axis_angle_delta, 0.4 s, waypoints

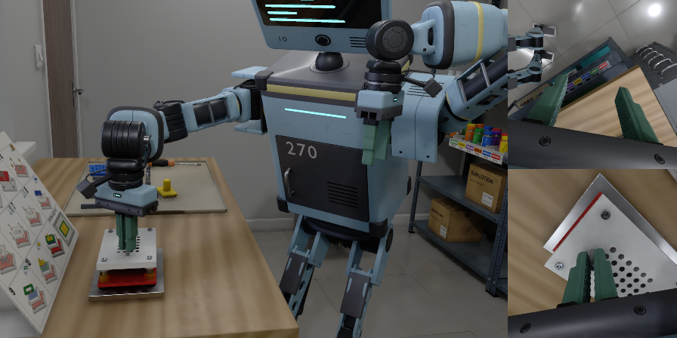R 646 -135 97, -1 0 -100, 17 -99 0, 6. L 381 246 295, 1 0 -100, 100 -1 1, 56. Base. Camera 1220 533 491, -80 -53 -26, -56 83 5

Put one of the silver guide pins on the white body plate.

right position: 0.0 0.0 -0.2; rotation: -0.66 0.65 -0.37 0.1; gripper: 2.3
left position: 0.0 0.0 0.0
